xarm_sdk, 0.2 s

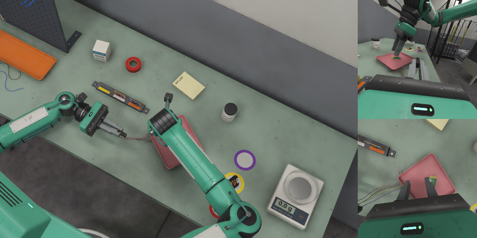R 629 -87 74, 31 9 -95, 51 -86 8, 40. L 530 47 97, 0 -100 0, -100 0 0, 9. Camera 64 -340 1494, 40 15 -91, 48 -88 6
right.set_servo_cartesian([628.8, -86.7, 74.1, 175.0, -18.0, 32.4])
right.set_gripper_position(309)
left.set_servo_cartesian([529.6, 47.2, 97.1, 37.0, -89.8, 53.3])
left.set_gripper_position(73)

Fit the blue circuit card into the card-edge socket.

right.set_servo_cartesian([635.8, -59.7, 77.0, 172.9, -17.6, 42.5])
left.set_servo_cartesian([529.2, 47.1, 97.3, 34.0, -89.8, 56.3])
left.set_gripper_position(3)
